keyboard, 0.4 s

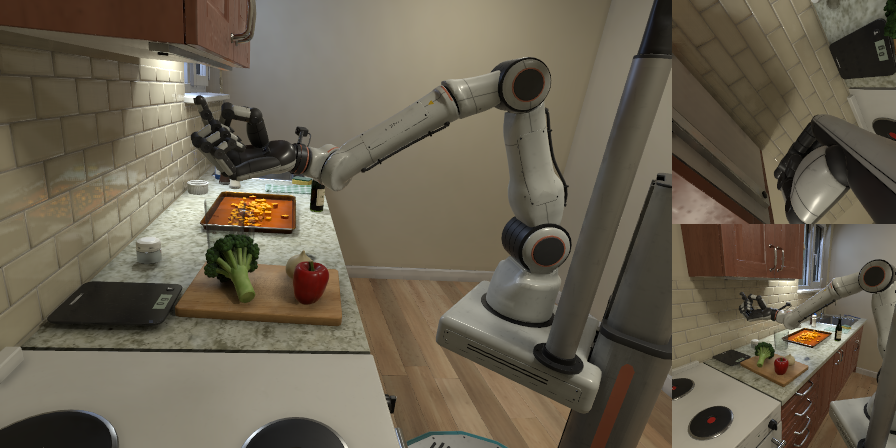R -237 43 738, -52 -73 -44, -78 62 -10, 0, tips 30 63 114, 25 66 176, 9 62 106, -15 57 94, -32 55 85. Camera 483, 3 32 95, 100 -9 0

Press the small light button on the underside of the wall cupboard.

> a29 r22 s47 k3 q2 j3
